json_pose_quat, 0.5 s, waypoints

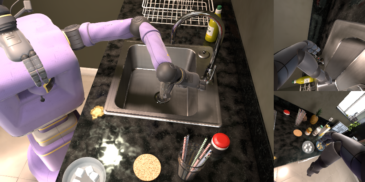R 449 8 1283, 0 0 -100, 100 0 0, 83, tips 17 -11 104, 26 92 107, 7 92 107. L 595 524 1003, -36 44 -82, -71 -70 -6, 83, tips 17 10 104, 26 -92 107, 7 -92 107. Camera 974 -29 1700, -53 39 -75, 60 80 -1
{"right": {"position": [0.449, 0.008, 1.283], "rotation": [0.001, -0.707, -0.707, 0.002], "gripper": 0.083, "thumb": [0.017, -0.011, 0.104], "index": [0.026, 0.092, 0.107], "middle": [0.007, 0.092, 0.107]}, "left": {"position": [0.595, 0.524, 1.003], "rotation": [0.143, -0.884, 0.359, 0.264], "gripper": 0.083, "thumb": [0.017, 0.010, 0.104], "index": [0.026, -0.092, 0.107], "middle": [0.007, -0.092, 0.107]}}

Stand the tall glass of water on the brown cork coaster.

{"right": {"rotation": [0.000, -0.707, -0.707, 0.002]}, "left": {"position": [0.540, 0.474, 0.946], "rotation": [0.047, -0.940, 0.311, 0.128], "thumb": [0.017, 0.011, 0.104], "index": [0.026, -0.092, 0.106], "middle": [0.007, -0.092, 0.106]}}
